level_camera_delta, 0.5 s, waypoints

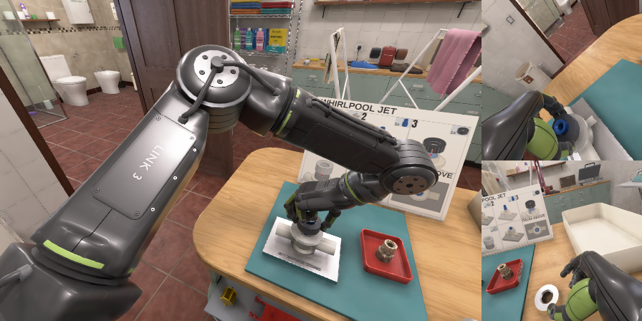R 446 400 88, -46 67 58, 78 -1 63, 32, tips 15 14 124, 15 79 125, 7 43 74, -10 40 66, -21 39 59. L 154 377 316, 0 100 0, 86 0 -50, 42, tips 15 -18 124, 23 -75 126, 6 -75 126, -10 -43 56, -22 -42 51. Base. Camera 488, 0 56 83, 100 0 0

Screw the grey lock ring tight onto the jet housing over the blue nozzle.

R500501500t500499500i500500500m500500500r500500500l500500500 L498500496501500500485t503462487i499520495m500519493r500500500l501502501 B500500500
